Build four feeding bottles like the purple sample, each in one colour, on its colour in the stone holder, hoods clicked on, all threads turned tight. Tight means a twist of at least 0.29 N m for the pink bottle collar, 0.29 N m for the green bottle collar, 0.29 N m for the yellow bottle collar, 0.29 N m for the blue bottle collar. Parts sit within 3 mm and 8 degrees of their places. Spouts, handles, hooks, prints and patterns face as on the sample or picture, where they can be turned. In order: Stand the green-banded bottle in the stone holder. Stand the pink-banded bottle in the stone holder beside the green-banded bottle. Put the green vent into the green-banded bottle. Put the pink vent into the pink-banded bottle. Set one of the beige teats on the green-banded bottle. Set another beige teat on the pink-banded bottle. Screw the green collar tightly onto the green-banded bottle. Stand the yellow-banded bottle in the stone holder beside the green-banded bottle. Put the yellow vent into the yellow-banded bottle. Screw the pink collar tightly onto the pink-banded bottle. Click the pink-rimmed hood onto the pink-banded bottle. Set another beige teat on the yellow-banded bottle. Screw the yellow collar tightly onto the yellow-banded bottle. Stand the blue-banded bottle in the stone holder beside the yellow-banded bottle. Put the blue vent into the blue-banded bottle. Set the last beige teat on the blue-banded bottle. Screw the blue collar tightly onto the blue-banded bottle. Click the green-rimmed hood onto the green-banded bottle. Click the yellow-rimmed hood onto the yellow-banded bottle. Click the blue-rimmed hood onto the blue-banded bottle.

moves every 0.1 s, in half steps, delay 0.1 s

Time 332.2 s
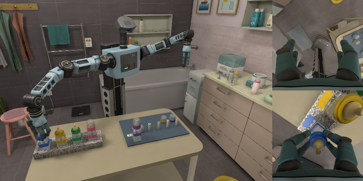C526 R366663442500600500583500444029t518475630i519521630m481530631r481472631e387588513 L606601606500600500478500402112t519566631i519434631m481434631r481566631e580574672

R500458504i500513500m500504500r500497500
R502442504500500500500t500498500i500505500m500499500
R506422504500496500500i500501500r500501500
R518410507500488500500i500498500e483480522
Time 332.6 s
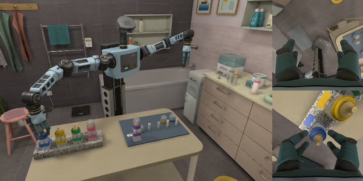C526 R366657442500600500582500443050t518469631i519534631m481535631r481467631e386587514 L606601606500600500478500402112t519566631i519434631m481434631r481566631e580574672

R556414520499468498500
R598428532499444498500
R637448547500420500500
R660464554500406500500
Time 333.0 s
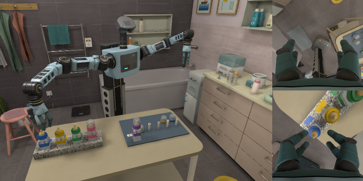C526 R373645443500600500589500454049t518468631i519533631m481533631r481467631e383582519 L606601606500600500478500402112t519566631i519434631m481434631r481566631e580574672

R672476558502400499500e484488529
R677484560502398499500
R679486559501396497500
R677488560501396497500
